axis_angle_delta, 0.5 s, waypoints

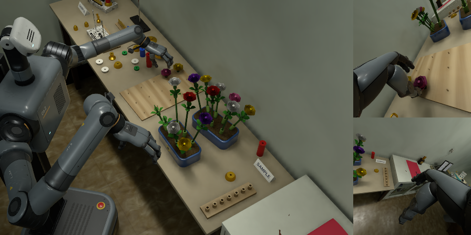R 500 -176 1260, 0 0 -100, 100 0 0, 96, tips 17 -13 122, 29 106 123, 6 107 125, -18 107 121. L 386 674 853, 31 -4 -95, -94 13 -32, 60, tips 17 -8 124, 27 -85 125, 6 -85 125, -13 -40 67. Base. Camera 758 -931 2333, -12 64 -76, 98 19 1

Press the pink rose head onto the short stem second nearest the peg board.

right position: 0.0 0.0 0.0
left position: 1.3 0.0 -4.9; rotation: -0.06 -0.02 -1.00 1.3; gripper: 6.0; thumb: 0.0 0.0 0.0; index: 0.0 0.0 0.0; middle: 0.0 0.0 0.0; ring: 0.0 0.0 0.0
base: 0.0 0.0 0.0
